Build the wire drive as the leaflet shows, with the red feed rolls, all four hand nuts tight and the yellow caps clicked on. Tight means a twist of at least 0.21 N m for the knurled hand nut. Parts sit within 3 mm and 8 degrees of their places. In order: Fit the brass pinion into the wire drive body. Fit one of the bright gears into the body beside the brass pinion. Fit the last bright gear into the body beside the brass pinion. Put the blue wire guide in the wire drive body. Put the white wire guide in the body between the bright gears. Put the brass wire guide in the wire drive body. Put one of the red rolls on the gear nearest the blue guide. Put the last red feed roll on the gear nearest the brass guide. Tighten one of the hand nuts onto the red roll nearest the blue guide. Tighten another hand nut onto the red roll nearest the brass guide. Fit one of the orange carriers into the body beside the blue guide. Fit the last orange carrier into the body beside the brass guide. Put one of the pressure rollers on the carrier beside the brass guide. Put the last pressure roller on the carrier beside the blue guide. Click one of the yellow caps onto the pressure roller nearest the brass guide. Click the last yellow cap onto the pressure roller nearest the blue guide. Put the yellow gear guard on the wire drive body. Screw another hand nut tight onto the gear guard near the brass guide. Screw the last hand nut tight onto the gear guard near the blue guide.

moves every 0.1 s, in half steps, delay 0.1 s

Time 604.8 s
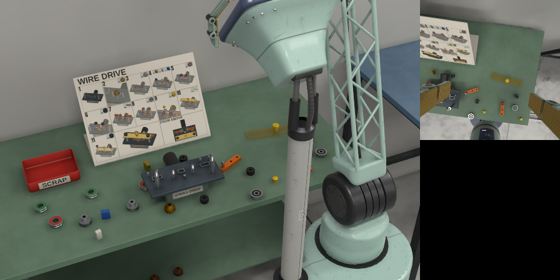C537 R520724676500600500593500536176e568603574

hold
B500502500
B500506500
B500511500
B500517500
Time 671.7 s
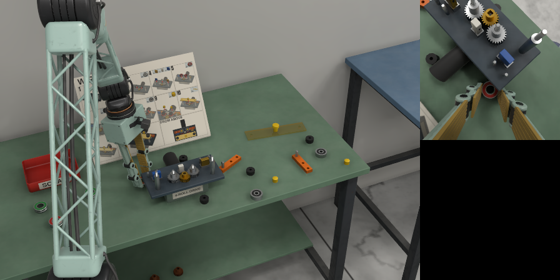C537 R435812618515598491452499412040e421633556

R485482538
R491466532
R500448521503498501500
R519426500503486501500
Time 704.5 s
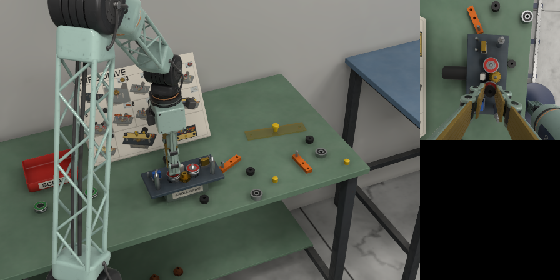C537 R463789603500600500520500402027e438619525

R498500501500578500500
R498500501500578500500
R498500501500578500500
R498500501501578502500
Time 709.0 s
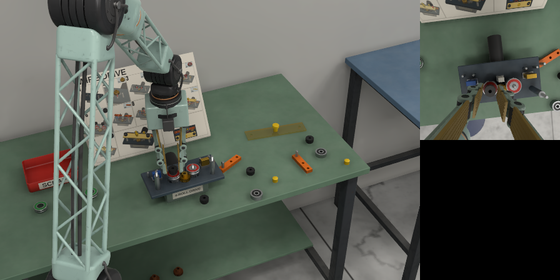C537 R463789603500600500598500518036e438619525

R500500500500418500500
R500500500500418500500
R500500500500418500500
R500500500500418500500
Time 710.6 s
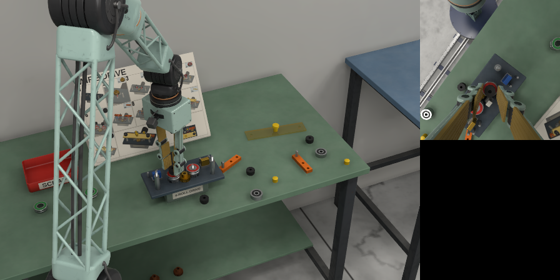C537 R463789603500600500423500564036e438619526

hold
hold
hold
hold
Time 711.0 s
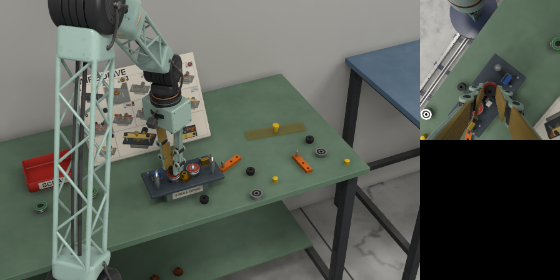C537 R463789603500600500423500564028e438619526

hold
R500500500500506500500
R500500500500536500500
R500500500500566500500
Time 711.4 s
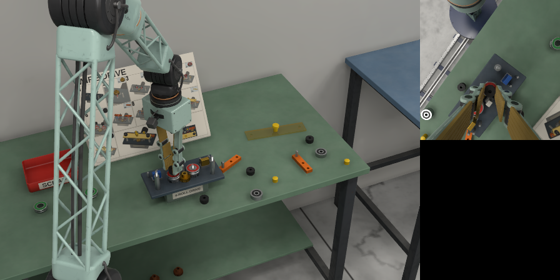C537 R463789603500600500424500565027e438619526

R500500500500580500500
R500500500500582500500
R500500500500584500500
R500500500500584500500
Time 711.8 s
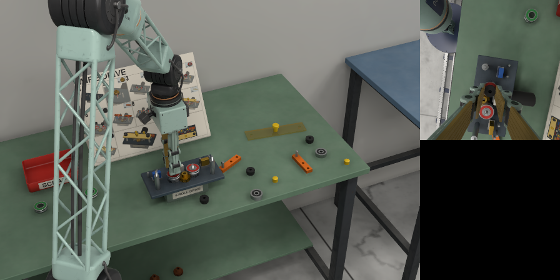C537 R463789603500600500470500595027e438619526

R500500500500582500500
R500500500500582500500
R500500500500582500500
R500500500500582500500
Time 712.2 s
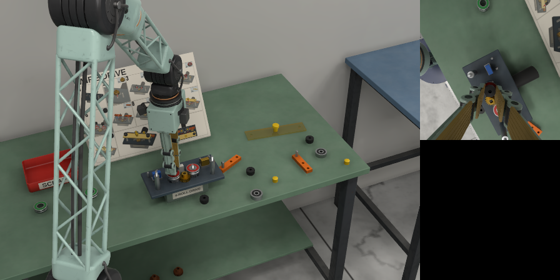C537 R463789603500600500532500595027e438619526

R500500500500582500500
R500500500500584500500
R500500500500584500500
R500500500500582500500
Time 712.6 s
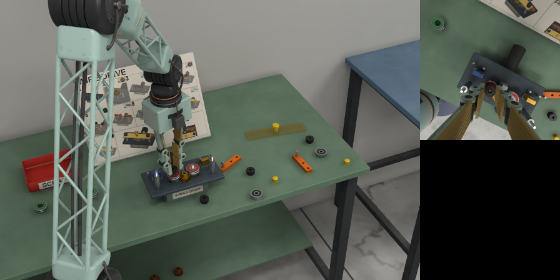C537 R463789603500600500581500558027e438619526

R500500500500582500500
R500500500500582500500
R500500500500582500500
R500500500500582500500
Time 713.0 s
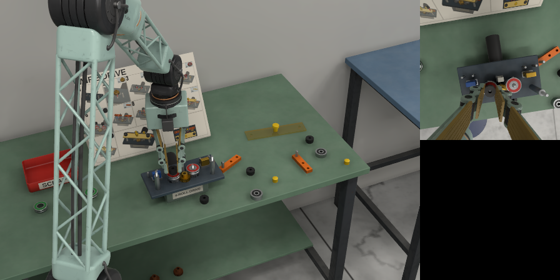C537 R463789603500600500600500499027e438619526

R499500498500584500500
R499500498500584500500
R500500500500582500500
R500500500500582500500
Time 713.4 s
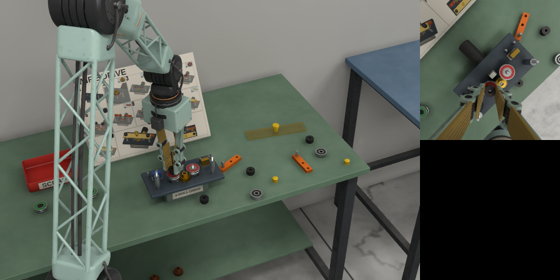C537 R463789603500600500580500440027e438619526

R500500500500584500500
R500500500500584500500
R500500500500582500500
R498500501500582500500
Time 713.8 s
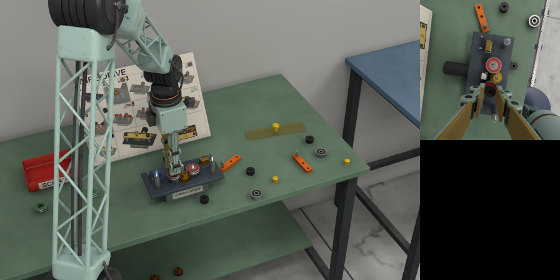C537 R463790603500600500530500405027e438619526

R498500501500582500500
R498500501500584500500
R500500500500584500500
R500500500500582500500
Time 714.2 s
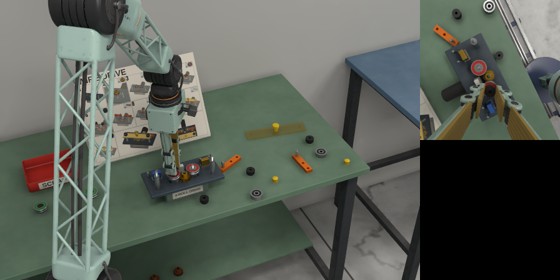C537 R463790603500600500468500405027e438619526

R498500501500582500500
R498500501500582500500
R498500501500582500500
R500500500501584502500
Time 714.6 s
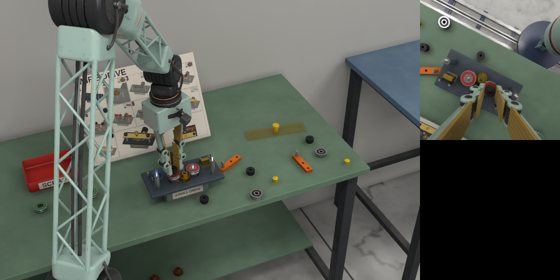C537 R463790603500600500419500441027e438620526

R500500500501584502500
R500500500500578500500
R498500501500548500500
R500500500500516500500
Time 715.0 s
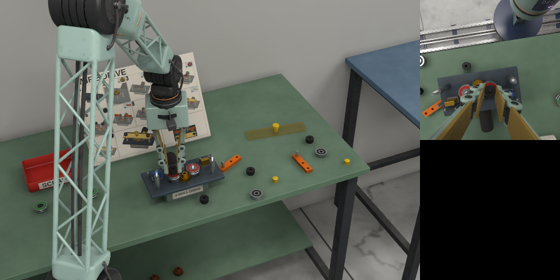C537 R463790603500600500400500499027e438619526

hold
hold
R500500500500500500514
R500500500500500500509
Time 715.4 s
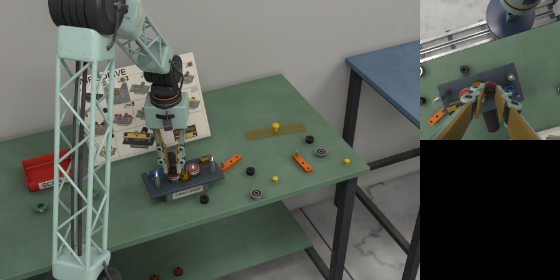C537 R463790603500600500400500506027e438619526

hold
hold
R500500500500494500500
R500500500500464500500
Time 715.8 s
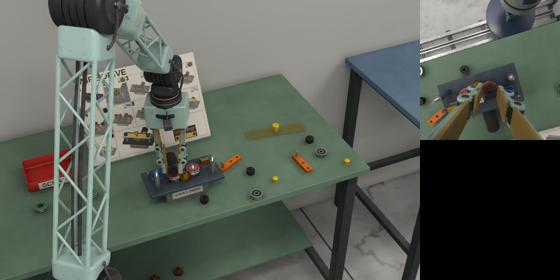C537 R463790603500600500400500506036e438619526

R500500500500434500500
R500500500500420500500
R500500500500416500500
R500500500500416500500
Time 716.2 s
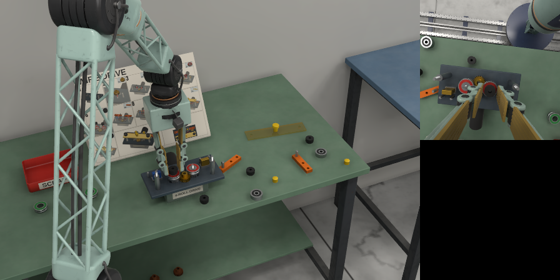C537 R463790603500600500409500459036e438619526

R500500500500416500500
R500500500500418500500
R500500500500418500500
R500500500500418500500
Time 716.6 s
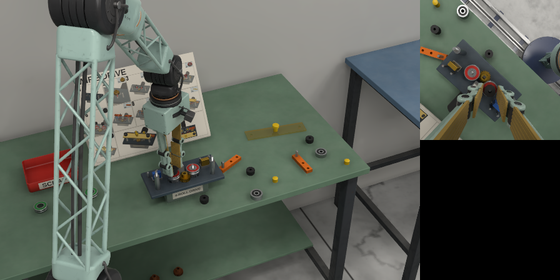C537 R463790603500600500451500413036e438619526

R500500500500418500500
R500500500500418500500
R500500500500418500500
R500500500500418500500
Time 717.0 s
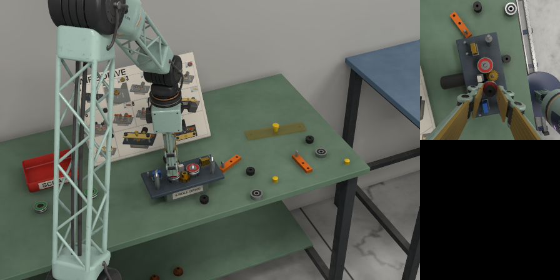C537 R463790603500600500512500401036e438619526

R500500500500418500500
R500500500500418500500
R500500500500416500500
R500500500500416500500
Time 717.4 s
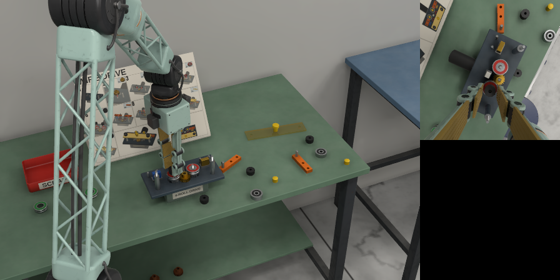C537 R463790603500600500568500427036e438619526

R500500500499418498500
R500500500499418498500
R500500500500418500500
R500500500500416500500
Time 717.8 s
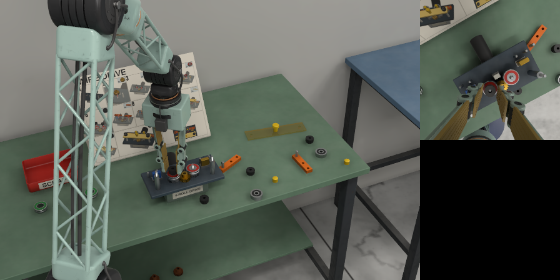C537 R463790603500600500598500480036e438619526

R500500500500416500500
R500500500500418500500
R500500500500418500500
R500500500500418500500
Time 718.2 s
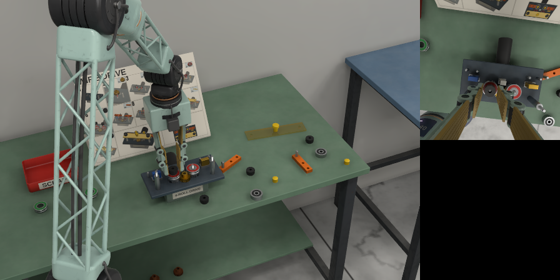C537 R463790603500600500591500542036e438619526

R500500500500418500500
R500500500500418500500
R500500500500418500500
R500500500500418500500
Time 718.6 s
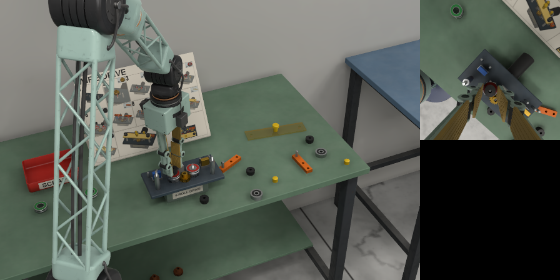C537 R463790603500600500549500587036e438619526

R500500500500416500500
R500500500500416500500
R500500500500418500500
R500500500500418500500
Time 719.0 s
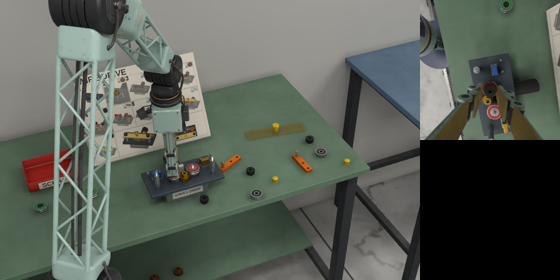C537 R463790603500600500488500599036e438620526

R500500500500418500500
R500500500500418500500
R500500500500424500500
R500500500500452500500
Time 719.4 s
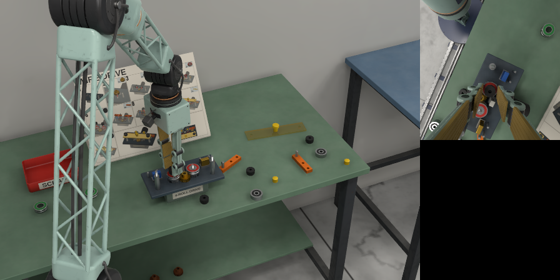C537 R463790603500600500433500574036e438620526

hold
R500500500500498500500
R500500500500500500464
hold
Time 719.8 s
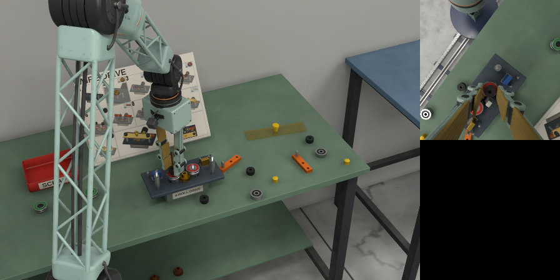C537 R463790603500600500423500563036e438620526

hold
hold
R500500500500506500500
R500500500500534500500
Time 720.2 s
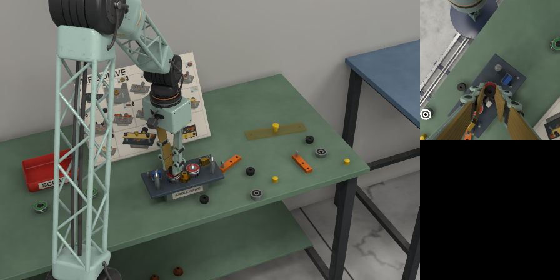C537 R463790603500600500423500564027e438620526

R500500500500564500500
R500500500500576500500
R500500500500578500500
R500500500500578500500
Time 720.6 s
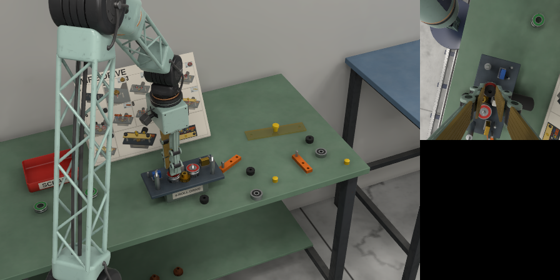C537 R463790603500600500460500592027e438620526

R500500500500578500500
R500500500500578500500
R500500500500578500500
R500500500500578500500
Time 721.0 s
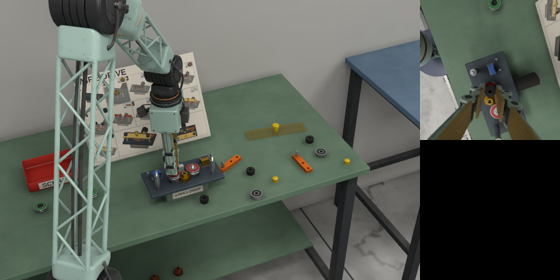C537 R463790603500600500518500598027e438620526

R500500500500578500500
R500500500500578500500
R500500500500580500500
R500500500500580500500
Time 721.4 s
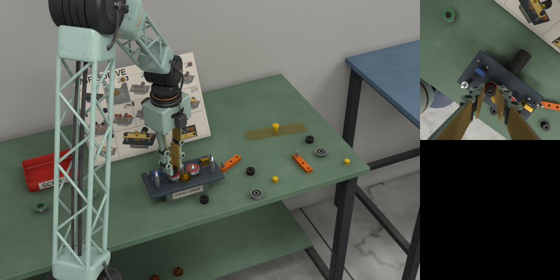C537 R463790603500600500570500571027e438620526

R500500500500578500500
R500500500500578500500
R500500500500578500500
R500500500500578500500
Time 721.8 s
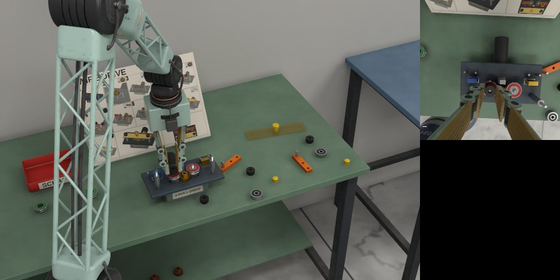C537 R463790603500600500598500520027e438620526

R499500498500578500500
R499500498500578500500
R499500498500578500500
R499500498500580500500
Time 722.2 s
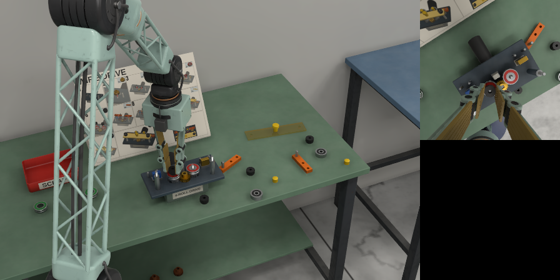C537 R463790603500600500592500462027e438619526

R499500498500580500500
R499500498500578500500
R500500500500578500500
R500500500498578501500
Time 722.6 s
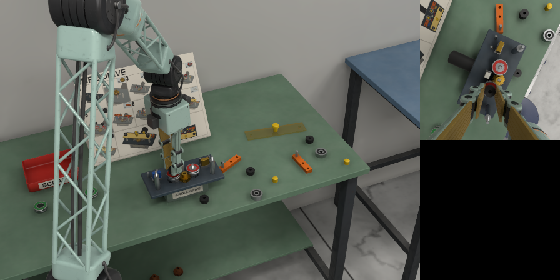C537 R463790603500600500554500416027e438619526

R498500501500578500500
R498500501500578500500
R498500501500578500500
R500500500501578502500
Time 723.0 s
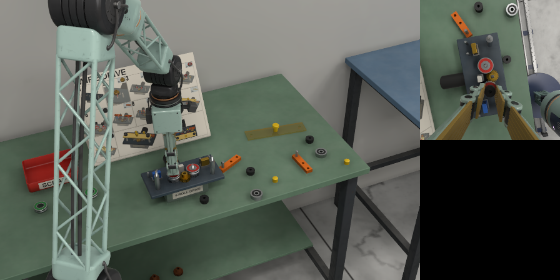C537 R463790603501600500498500400027e438620526

R498500501501578502500
R498500501501578502500
R498500501500578500500
R498500501500578500500
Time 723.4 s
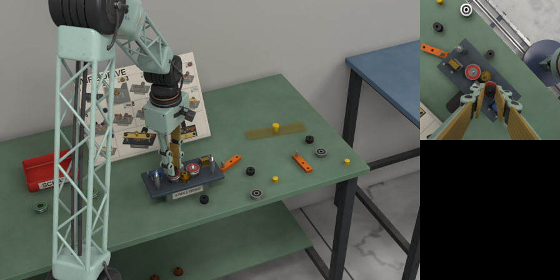C537 R463790603500600500442500418027e438620526

R498500501500578500500
R500500500501578502500
R500500500501578502500
R498500501500578500500
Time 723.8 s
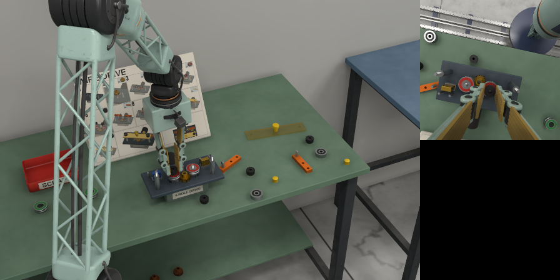C537 R463790603500600500407500464027e438620526

R498500501500574500500
R500500500500546500500
hold
hold
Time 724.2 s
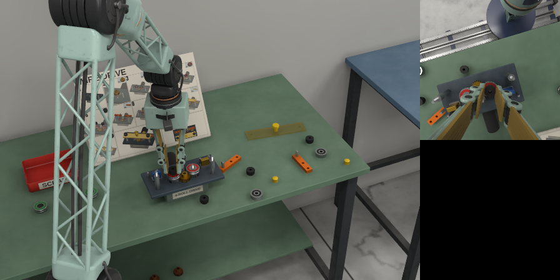C537 R463790603500600500400500506027e438620526

R500500500500500500500
hold
R500500500500500500515
R500500500500500500509
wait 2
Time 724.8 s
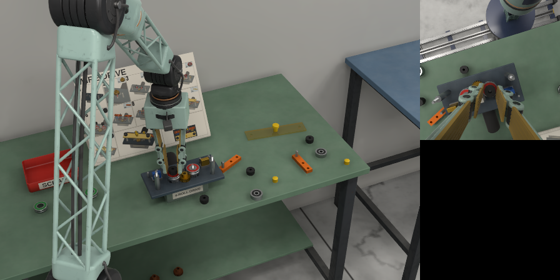C537 R463790603500600500400500507039e438620526

hold
hold
R500500500500494500500
R500500500500466500500
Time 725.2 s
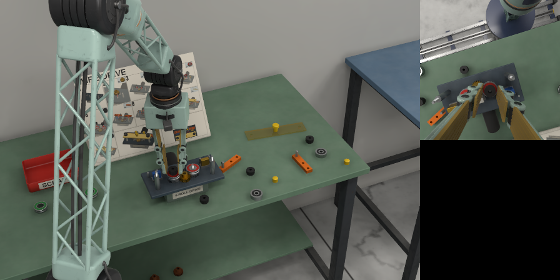C537 R463790603500600500400500507036e438620526

R500500500500434500500
R500500500500418500500
R500500500500416500500
R500500500500416500500
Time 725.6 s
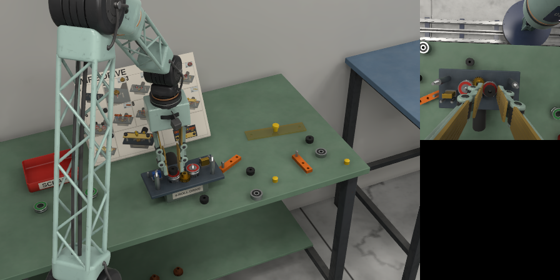C537 R463790603500600500406500466036e438620526

R500500500500418500500
R500500500500418500500
R500500500500418500500
R500500500500418500500
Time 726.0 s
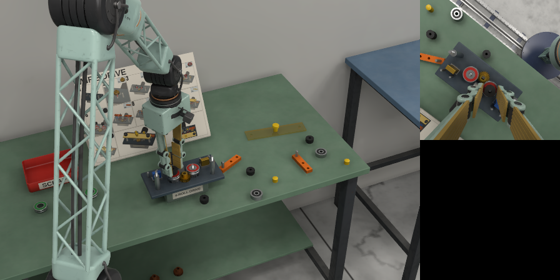C537 R463790603500600500444500417036e438620526

R500500500500418500500
R500500500500416500500
R500500500498416501500
R500500500498418501500
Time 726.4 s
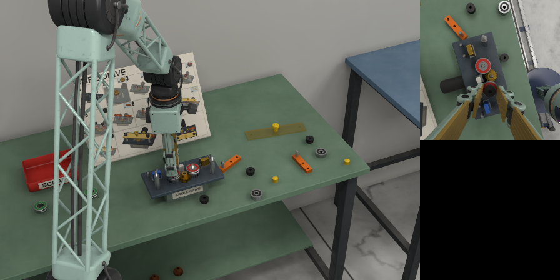C537 R463790603500600500503500400036e438619526

R500500500500418500500
R500500500500418500500
R500500500500418500500
R500500500500418500500
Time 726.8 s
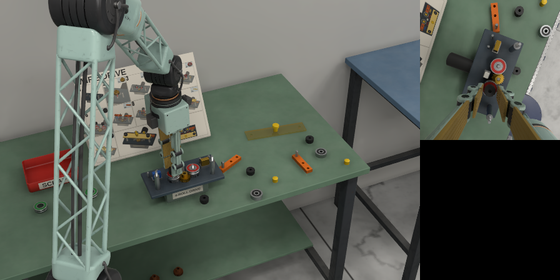C537 R463790603500600500561500421036e438620526

R500498500500418500500
R500500500500416500500
R500502500500416500500
R500500500500418500500
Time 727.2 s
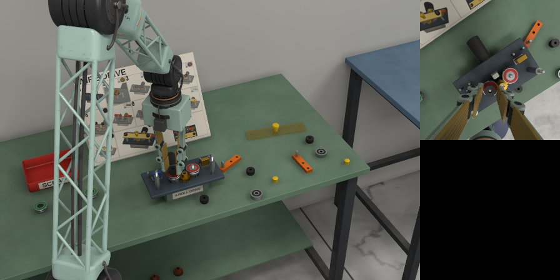C537 R463790603500600500596500473036e438620526

R500500500500418500500
R500500500500418500500
R500500500500418500500
R500500500500418500500
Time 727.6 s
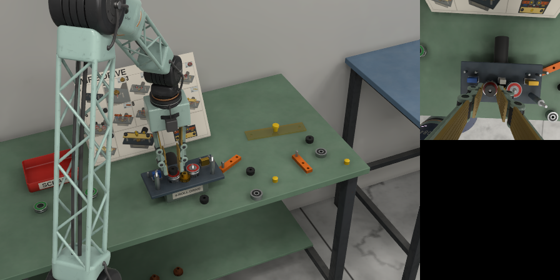C537 R463790603500600500594500534036e438620526

R500500500500418500500
R500500500500416500500
R500500500500416500500
R500500500500418500500
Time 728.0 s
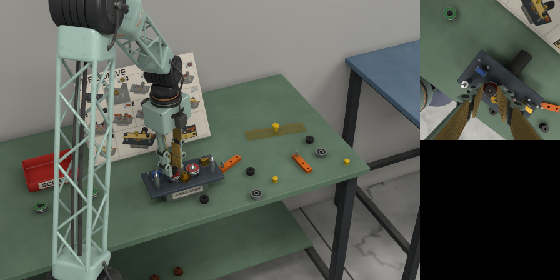C537 R463790603500600500556500583036e438620526

R500500500500418500500
R500500500500418500500
R500500500500418500500
R500500500500418500500
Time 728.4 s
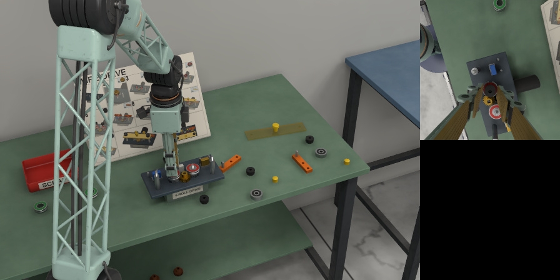C537 R463790603500600500496500600036e438620526

R500500500500418500500
R500500500500418500500
R500500500500424500500
R500500500500452500500
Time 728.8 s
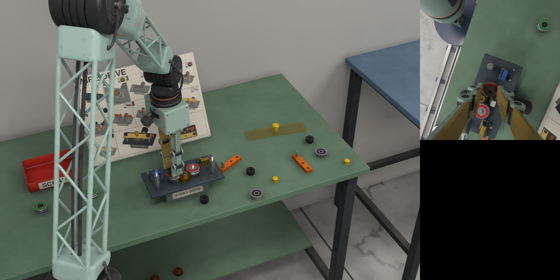C537 R463790603500600500439500579036e438620526

hold
R500500500500498500500
R500500500500500500464
hold
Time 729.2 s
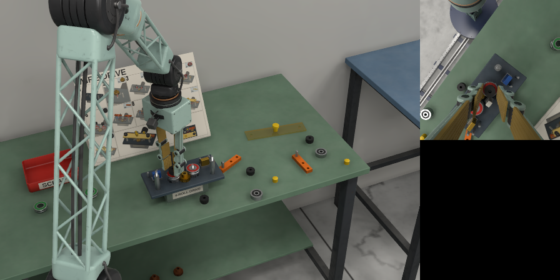C537 R463790603500600500423500563036e438620526

hold
hold
hold
hold
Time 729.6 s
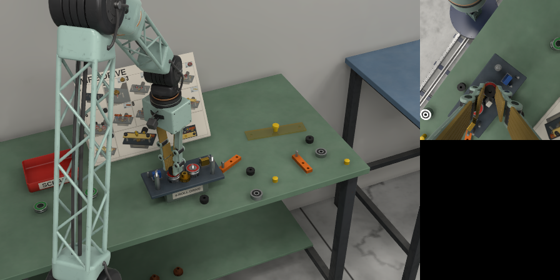C537 R463790603500600500423500564027e438620526

R500500500500506500500
R500500500500534500500
R500500500500564500500
R500500500500578500500
